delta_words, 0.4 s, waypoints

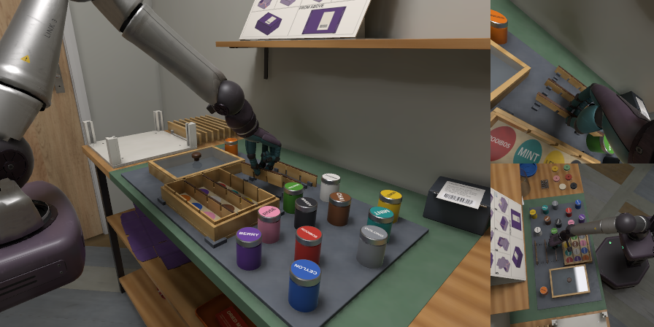R 38 319 761, 0 100 1, 77 0 63, 3, tips 13 37 125, 21 56 126, 3 55 122, -10 40 66, -21 39 60. Base. Camera 394, 0 37 93, 100 1 0

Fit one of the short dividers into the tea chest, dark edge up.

R up 25 tipaway 0 close 3t503510497i499500499m504499505l500500500 B500500500
